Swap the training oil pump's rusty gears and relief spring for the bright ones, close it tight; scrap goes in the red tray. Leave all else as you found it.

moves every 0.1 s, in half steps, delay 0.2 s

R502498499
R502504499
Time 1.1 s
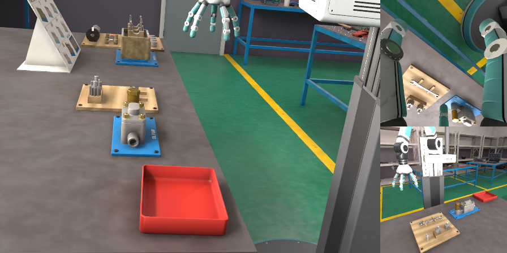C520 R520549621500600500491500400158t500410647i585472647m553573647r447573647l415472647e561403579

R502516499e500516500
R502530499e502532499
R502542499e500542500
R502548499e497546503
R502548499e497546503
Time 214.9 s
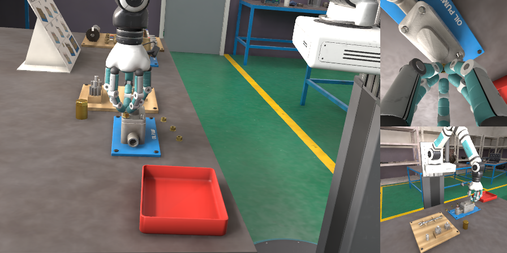C520 R469579502500600500496500400016t500484647i515496646m509513646r491513646l485495647e534441522

R503498501500604500500
R503500501500604500500
R503498501500602500500
R501498502500602500500
R502498504498604501500
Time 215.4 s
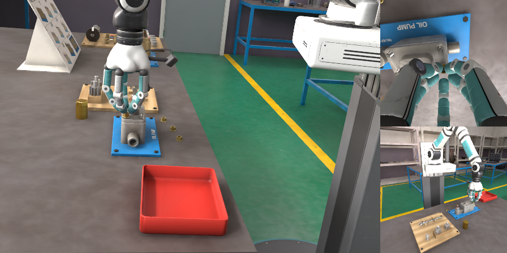C520 R468580502500600500415500447016t500484647i515496646m509513646r491513646l485495647e534441522

R502498504498604501500
R503498503500602500500
R503498501500602500500
R503498501500602500500
R503498501500604500500
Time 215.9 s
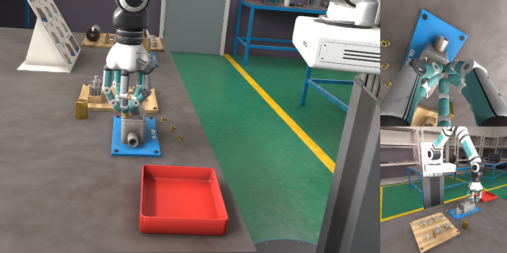C520 R468580503500600500409500540016t500484647i515496646m509513646r491513646l485495647e534441522

R503498501498604501500
R503498501498602501500
R503498501500602500500
R503498501500604500500
R503498501500604500500
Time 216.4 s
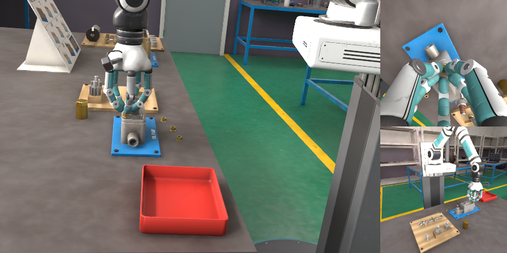C520 R469580503500600500482500598016t500484647i515496646m509513646r491513646l485495647e534441522

R503498501500602500500
R501498502500582500500
R501498502500542500500
R503498501500512500500
R503498501
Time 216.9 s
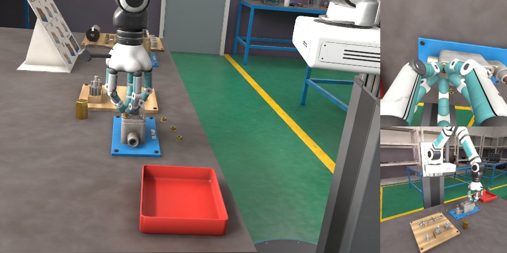C520 R469580502500600500567500574016t500484647i515496646m509513646r491513646l485495647e534441522

hold
R501504502t500503500i498500501m499498501r501498501l503501500
R503514501t500505500i496501501m498497501r502497501l505502500
R503516503t500505500m497496500r502496500l505502500
R503508503500498500500t500505500i494502500m496495500r503495500l506502500
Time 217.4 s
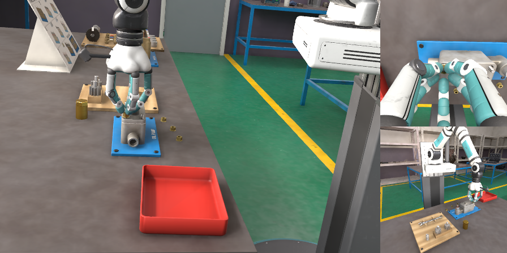C520 R469581502500600500571500571014t500485647i515495647m509512647r491513647l486495647e534441522

R503504503500476500500t500501500i499500499m500501500r504495499l506502499
R503504501500438500500t500502499i497501498m499499499r502498499l503501498
R503504501500408500500t500507496i490503494m495492494r506492494l510503493
R503504503500398500500
R503504503500396500500m495491495l509504494
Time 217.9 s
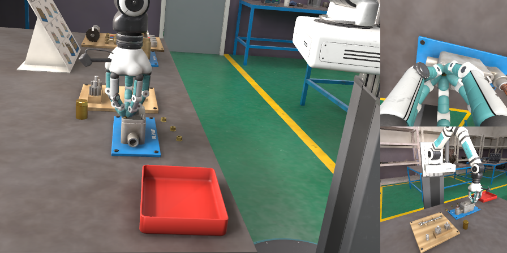C520 R469582502500600500546500589009t500488647i512496647m507511647r492510648l489496648e533442522

R503504503500396500500m497492496l509504495
R503504501500396500500
R503506501500396500500
R503506501500394500500m497494497l509503495
R503506503500394500500
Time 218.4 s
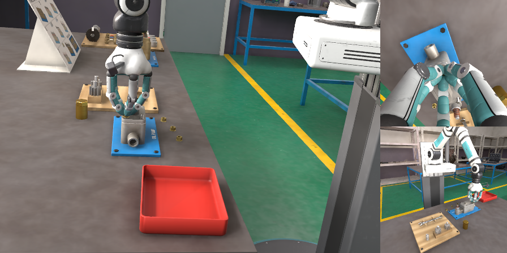C520 R468582502499600500453500588005t500490647i510497646m505508646r493509647l490496647e533442522

R501506502500396500500m498494497
R501506502500396500500l509504495
R503506501500396500500m496494497
R503506501500396500500
R503506501502396499500
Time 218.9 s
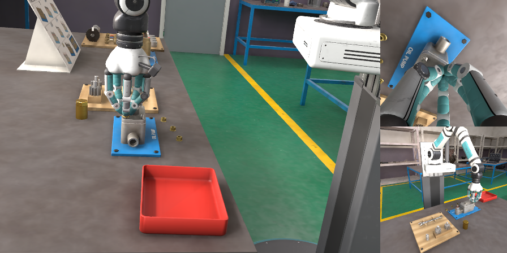C520 R468582503499600500401499511005t500490647i510497647m505508646r493508647l490496647e533442522

R503506501502396499500
R503506501500396500500l509503495
R503506501500396500500
R503506501500396500500
R503506501500396500500
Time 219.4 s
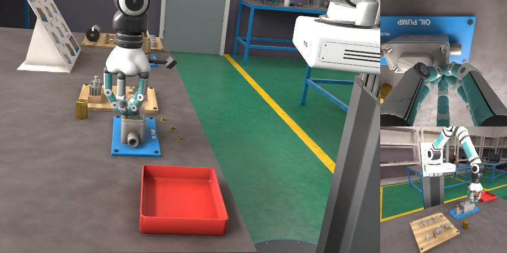C520 R468581502499600500435500424004t500490647i510497647m505508646r493508647l490496647e533442522

R503506501500396500500
R503506501500396500500
R503506501500396500500
R503506501500396500500
R503506501500396500500
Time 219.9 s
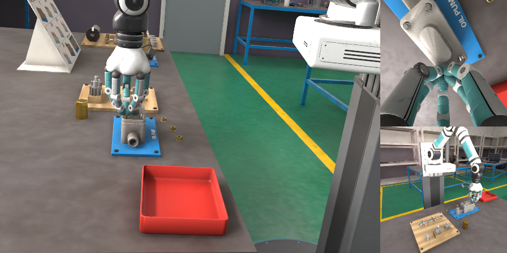C520 R468581502500600500526500403004t500490647i510497647m505508646r493508646l490496647e533442522

R504506500500394500500
R505506502500394500500
R503506503500396500500
R503506503500400500500
R503506501500430500500m497494496
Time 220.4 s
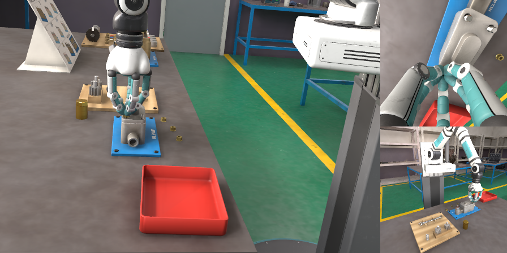C520 R468581502500600500594500467004t500490647i510497646m505508646r493508647l490497647e533442522

hold
R503508501500494500500
hold
R505506502
R505496502t500503498i495501497m498496498r504496497l506502497
R503484503500502500500t500497499i501499498m502501499r500501498l499500498
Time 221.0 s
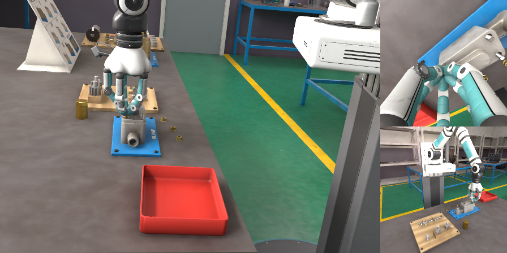C520 R468581502500600500600500507004t500490646i510497646m505508646r493508647l490497647e533442522

R503482501500534500500t500492500i507498500m505506501r496506500l493498500
R503486501498576501500t500492500i507498500m505507501r496506500l492498500
R503490501498598501500
R501492502500602500500
R501494502500602500500m501501500l499499500
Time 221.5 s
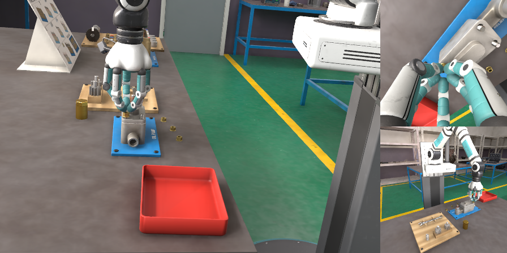C520 R469579502500600500598500479015t500484646i515495646m509512646r491512646l486495646e535441522

R503494501500604500500
R503492501500604500500
R501492502500604500500
R501494502500604500500
R501494502500602500500
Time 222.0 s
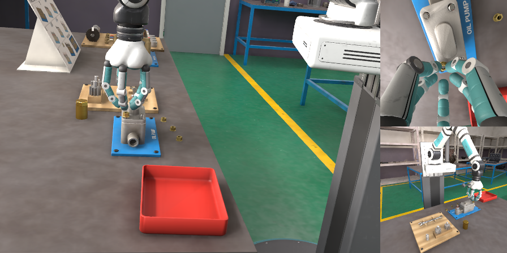C520 R469577502500600500538500407021t500481646i517495646m511515647r489515647l482494646e536440522

R503492501500602500500
R503492501498604501500
R502494504498604501500
R502494504500602500500
R501492502500602500500
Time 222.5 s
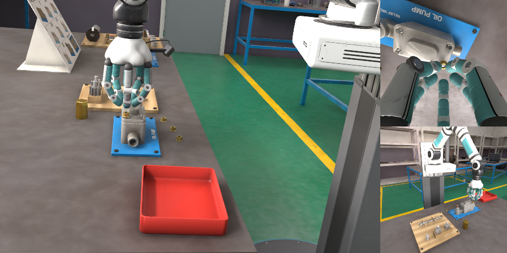C520 R468576502500600500453500412021t500481646i518495646m511515647r489515647l482494646e536439522

R503492501500604500500
R503492501498604501500
R503494501498604501500
R502494504500604500500
R503494503500602500500
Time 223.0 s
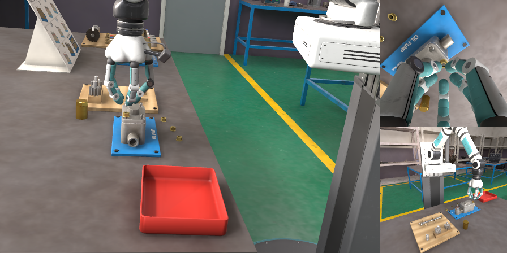C520 R468574502500600500400500499021t500481646i518495646m511515647r489515647l482494646e537438523

R503492501500602500500
R503492501500604500500
R503492501498604501500
R503492501498602501500
R503492503500602500500
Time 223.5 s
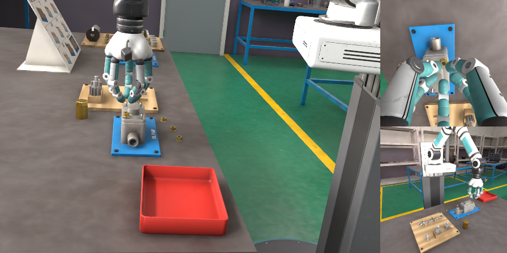C520 R468573503500600500444500583021t500481646i518495646m511515647r489515647l482494646e537438523

R503494501500604500500
R503494501500604500500
R503492501500602500500
R503492501500602500500
R503494501500598500500
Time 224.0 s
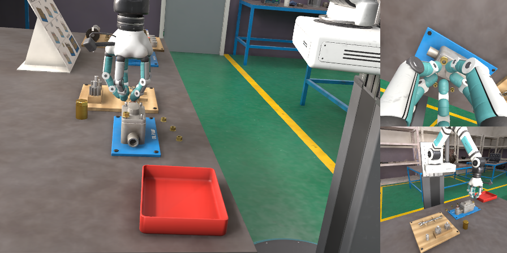C520 R469572503500600500537500593021t500481646i518495646m511515647r489515647l482494646e538437523

R501496502500564500500
R501496502500524500500
hold
hold
R503532501t500503500i497501500m498497500r502498500l502501500
